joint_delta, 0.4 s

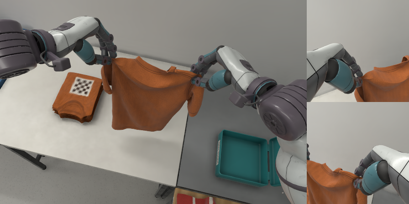R joints -1 101 83 111 102 -71 52, 630 -358 500, 25 48 -84, 97 -12 22, 0, tips 21 52 151, 31 67 154, 6 66 153. L joints 150 28 -68 102 82 -74 70, 686 -126 507, 10 -44 -89, -93 28 -24, 0, tips 22 -52 151, 30 -70 154, 6 -66 151. Torso joints 271. Base. Camera 295 -201 986, 47 -8 -88, -3 -100 7

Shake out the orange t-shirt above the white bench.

R500500500500499500500500t504518493i498484493m500495498 Lt502481492i499516493m499501499 B500500500
